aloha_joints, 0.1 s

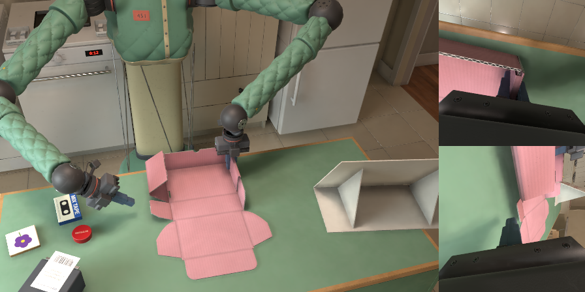R joints 64 40 -68 79 115 -65 23, 906 -152 60, -2 77 -64, -1 64 77, 0. L joints 101 42 -120 104 92 -65 61, 762 202 27, 0 0 -100, -1 100 0, 9. Torso joints 721. Base. Camera 1851 -88 1092, -74 17 -66, 20 98 3
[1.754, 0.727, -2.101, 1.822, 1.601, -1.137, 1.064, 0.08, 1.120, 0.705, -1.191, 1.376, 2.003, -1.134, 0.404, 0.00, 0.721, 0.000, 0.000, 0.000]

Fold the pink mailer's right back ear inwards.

[1.755, 0.729, -2.101, 1.824, 1.599, -1.134, 1.066, 0.00, 1.115, 0.701, -1.192, 1.375, 2.000, -1.129, 0.403, 0.00, 0.721, 0.000, 0.000, 0.000]
